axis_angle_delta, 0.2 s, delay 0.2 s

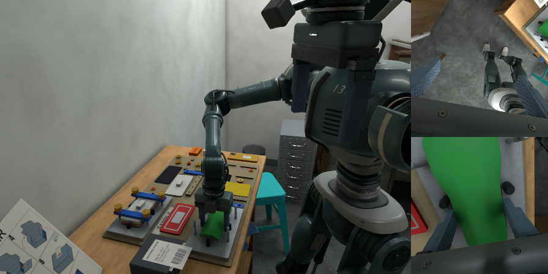R 412 -60 51, 0 0 -100, -88 48 0, 67. L 331 301 525, 0 0 -100, 0 -100 0, 110. Base. Camera 549 628 649, -16 -91 -39, -98 18 -3

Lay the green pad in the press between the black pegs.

right position: 0.0 0.0 -1.4; rotation: 0.08 -0.92 0.38 0.1; gripper: 6.6
left position: 0.0 0.0 0.0
base: 0.0 0.0 0.0
